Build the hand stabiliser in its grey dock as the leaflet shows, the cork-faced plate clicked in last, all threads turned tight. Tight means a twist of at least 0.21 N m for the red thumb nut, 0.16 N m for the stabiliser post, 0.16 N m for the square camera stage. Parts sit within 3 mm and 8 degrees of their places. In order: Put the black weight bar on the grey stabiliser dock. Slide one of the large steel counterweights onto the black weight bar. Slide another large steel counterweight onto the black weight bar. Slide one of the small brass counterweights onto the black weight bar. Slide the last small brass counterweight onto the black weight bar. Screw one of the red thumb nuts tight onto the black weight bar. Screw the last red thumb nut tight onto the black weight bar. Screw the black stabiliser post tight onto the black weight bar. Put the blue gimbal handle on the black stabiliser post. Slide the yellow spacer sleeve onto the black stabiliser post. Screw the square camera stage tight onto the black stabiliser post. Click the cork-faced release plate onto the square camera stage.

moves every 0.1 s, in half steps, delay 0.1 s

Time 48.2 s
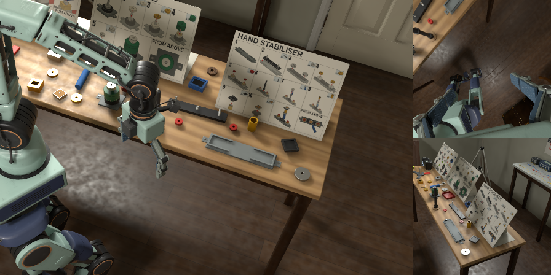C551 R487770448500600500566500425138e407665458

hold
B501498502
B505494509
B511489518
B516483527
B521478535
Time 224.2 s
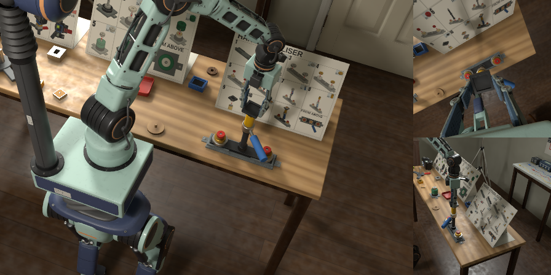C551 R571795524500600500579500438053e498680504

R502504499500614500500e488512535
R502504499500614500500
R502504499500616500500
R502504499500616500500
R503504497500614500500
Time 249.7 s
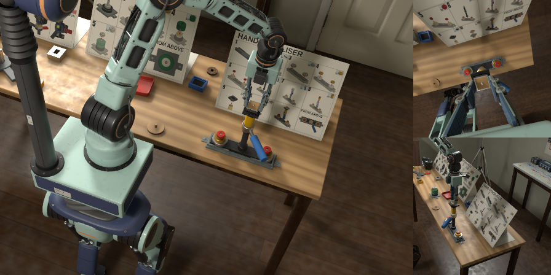C551 R571791524500600500594500466037e494680509

hold
R500502500
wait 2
R500510500
R500518500
R500524500
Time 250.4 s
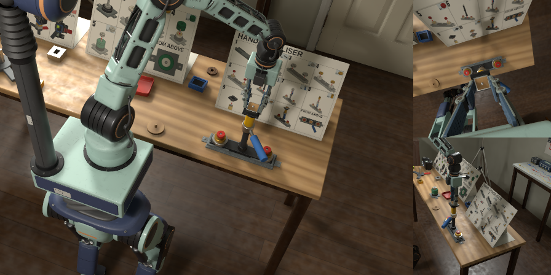C551 R571793524500600500594500466037e495681509

R500530500
R500530500
hold
hold
R500518500
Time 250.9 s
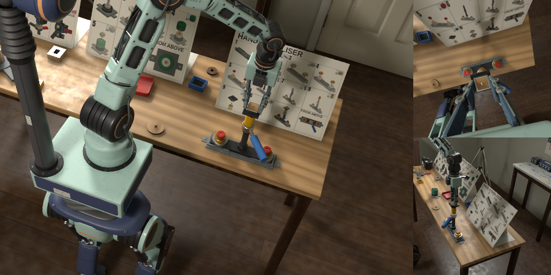C551 R571793524500600501594500466037e495681510

R499510498
R499504498
R500496500
R500496500
hold
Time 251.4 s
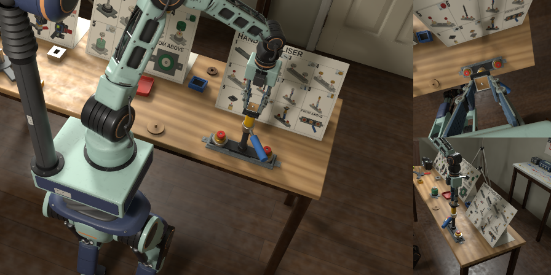C551 R571793524500600500594500466037e495681509

hold
R500498500
R499500498498500501515
hold
hold
hold
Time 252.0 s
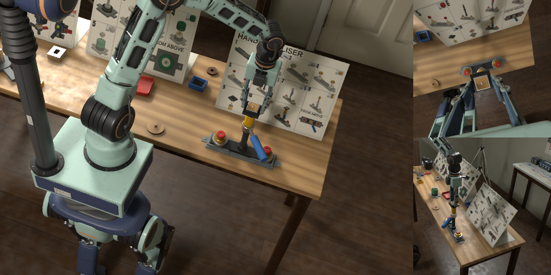C551 R571793524500600500594500466052e495681509

hold
hold
R500480500500500500528
R498454499
R485430492
R468424483
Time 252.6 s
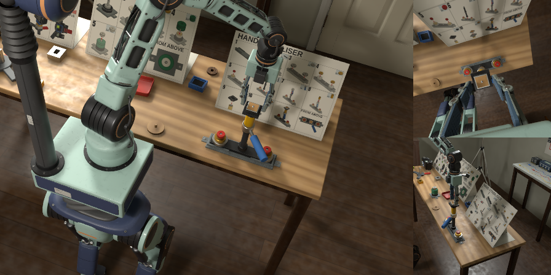C551 R571788524500600500594500466063e493679508

R445436471
R435458463
R445476471
R464486479
R483496491
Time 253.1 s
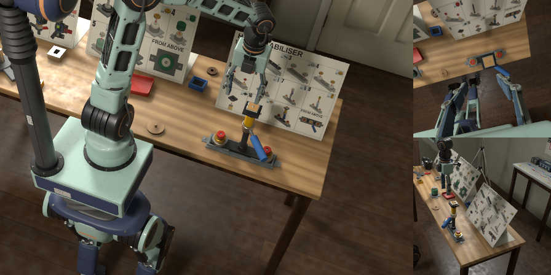C551 R558774517501600500594499466080e480670492

R495500497
hold
R500500500
hold
hold
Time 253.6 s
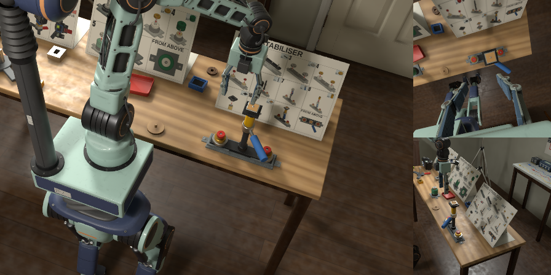C551 R555773516500600500594500466080e478669490

hold
hold
hold
hold
hold
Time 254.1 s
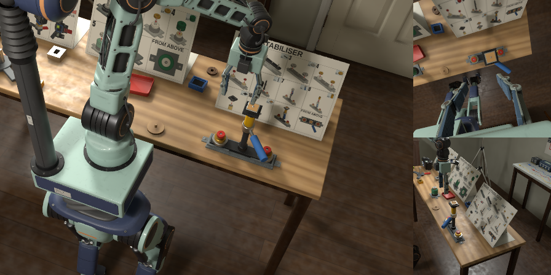C551 R555773516500600500594500466080e478669490

hold
hold
hold
hold
hold
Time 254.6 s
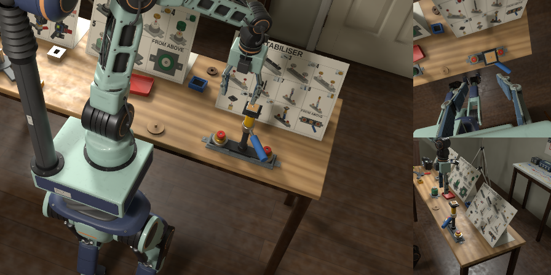C551 R555773516500600500594500466080e478669490

done
